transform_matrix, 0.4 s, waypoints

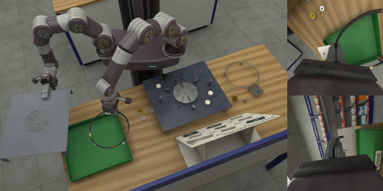R 357 -474 218, 99 12 6, 6 1 -100, 8. L 418 -114 186, 0 1 -100, 94 -33 0, 7. Base. Camera 967 130 1277, -50 -8 -86, -4 100 -7
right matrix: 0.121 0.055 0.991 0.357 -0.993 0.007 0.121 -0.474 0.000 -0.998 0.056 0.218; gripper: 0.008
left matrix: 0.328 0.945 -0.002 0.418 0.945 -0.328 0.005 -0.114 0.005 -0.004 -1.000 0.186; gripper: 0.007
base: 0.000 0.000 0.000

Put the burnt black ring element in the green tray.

right matrix: 0.121 0.083 0.989 0.357 -0.993 0.006 0.121 -0.475 0.004 -0.997 0.083 0.219; gripper: 0.000
left matrix: 0.395 0.918 0.013 0.446 0.919 -0.395 -0.008 -0.155 -0.003 0.015 -1.000 0.102; gripper: 0.000
